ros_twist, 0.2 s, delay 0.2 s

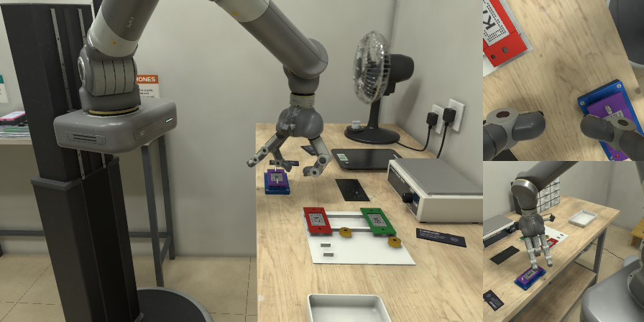R 530 104 76, -1 0 -100, -98 20 1, 32, tips 0 -29 158, 30 120 161, 0 26 160, -30 125 157. Camera 705 -758 459, -33 87 -38, 94 35 -1

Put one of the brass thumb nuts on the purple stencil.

twist: {linear: {x: 0.166, y: -0.161, z: -0.002}, angular: {x: -0.01, y: -0.04, z: -1.20}}
gripper: {position: 0.030}
thumb: {thumb_x: 0.000, thumb_y: 0.000, thumb_z: 0.007}
index: {index_x: 0.000, index_y: -0.001, index_z: 0.000}
middle: {middle_x: 0.000, middle_y: 0.019, middle_z: 0.008}
ring: {ring_x: 0.000, ring_y: 0.010, ring_z: -0.010}
